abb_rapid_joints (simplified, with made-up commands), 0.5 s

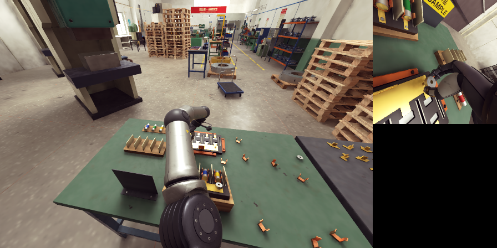R joints 124 63 -79 61 74 -95 -146, 148 -619 906, -1 2 -100, 88 48 0, 21, tips 13 20 104, 21 54 106, 6 54 105, -9 37 47. Torso joints 771. Base. Head -80 38. Camera 65 -88 1456, 14 -78 -62, -98 -17 0
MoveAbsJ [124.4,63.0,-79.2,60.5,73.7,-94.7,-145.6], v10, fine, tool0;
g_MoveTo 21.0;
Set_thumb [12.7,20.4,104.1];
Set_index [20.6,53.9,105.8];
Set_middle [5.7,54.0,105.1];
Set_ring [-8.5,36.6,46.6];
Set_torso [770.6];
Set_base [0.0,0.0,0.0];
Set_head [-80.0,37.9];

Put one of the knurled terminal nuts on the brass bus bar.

MoveAbsJ [124.7,64.6,-77.9,60.1,73.9,-94.2,-146.0], v20, fine, tool0;
g_MoveTo 6.0;
Set_thumb [14.3,31.8,101.2];
Set_index [19.1,46.7,103.7];
Set_middle [5.6,49.3,103.3];
Set_ring [-8.5,36.7,46.5];
